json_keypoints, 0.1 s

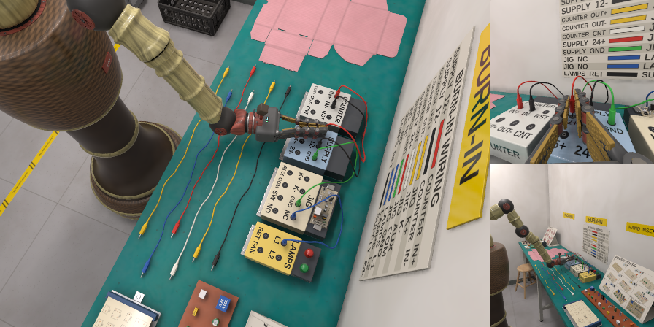R 835 -128 90, 100 1 -2, 1 -100 2, 10. Base. Camera 711 -588 895, -8 38 -92, 99 11 -5
{"arm": {"points": [715.4, -128.8, 93.0, 835.2, -112.9, 89.8, 835.5, -142.7, 90.5]}, "base": [0.0, 0.0, 0.000]}

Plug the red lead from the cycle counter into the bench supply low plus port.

{"arm": {"points": [714.2, -129.2, 86.4, 834.0, -118.2, 81.2, 834.2, -138.2, 81.7]}, "base": [0.0, -0.1, 0.000]}
